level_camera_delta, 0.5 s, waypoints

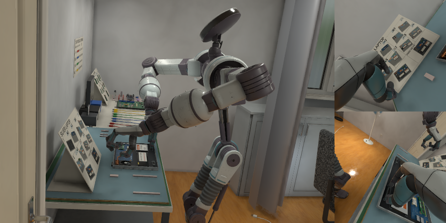R -19 704 1891, -1 100 0, 7 0 -100, 17, tips 20 34 153, 23 87 155, 9 56 79. L -170 583 1402, -35 91 -21, 92 30 -24, 16, tips 24 -32 133, 26 -84 135, 9 -54 93. Base. Camera 751, 3 25 97, 99 -11 0

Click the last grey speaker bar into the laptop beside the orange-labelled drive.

R501500500500500500509t501491500i499505500m500498513 L501501500500500500501t500500500m500500500 B500500500
